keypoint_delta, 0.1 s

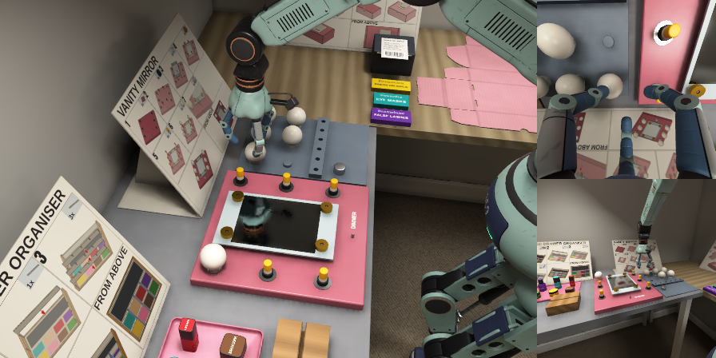R -36 746 919, 0 100 0, -65 0 -76, 57, tips 0 -36 147, 31 18 147, -32 18 146. Base. Camera 841, 0 68 73, 100 -1 0

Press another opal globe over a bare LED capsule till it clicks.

R506513527497500498503500505i500500500m500500500
